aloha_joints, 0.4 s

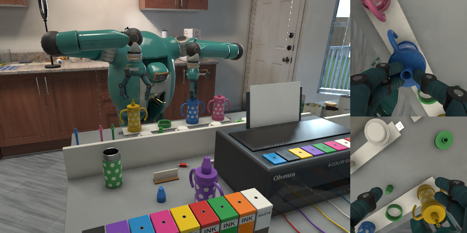R joints 87 79 -59 125 -80 94 24, 377 -238 216, 2 -2 -100, -73 -69 0, 75, tips 0 -46 145, 12 45 147, -12 46 147. L joints 86 52 -64 129 -92 95 49, 336 97 152, 2 0 -100, 71 -70 2, 11, tips 0 14 146, 12 -16 146, -12 -13 146. Torso joints 470. Base. Camera 1288 -659 491, -78 53 -35, 56 83 0
[1.495, 0.910, -1.109, 2.247, -1.601, 1.651, 0.863, 0.09, 0.000, 0.014, 0.146, 0.012, -0.016, 0.146, -0.012, -0.013, 0.146, 1.511, 1.373, -1.031, 2.184, -1.397, 1.640, 0.413, 0.59, 0.000, -0.046, 0.145, 0.012, 0.045, 0.147, -0.012, 0.046, 0.147, 0.470, 0.000, 0.000, 0.000]

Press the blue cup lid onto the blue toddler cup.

[1.531, 1.015, -1.030, 2.276, -1.492, 1.682, 0.813, 0.24, 0.000, 0.024, 0.146, 0.012, -0.023, 0.146, -0.012, -0.022, 0.146, 1.498, 1.392, -1.098, 1.946, -1.523, 1.609, 0.138, 0.59, 0.000, -0.046, 0.145, 0.012, 0.045, 0.147, -0.012, 0.045, 0.147, 0.468, 0.000, 0.000, 0.000]
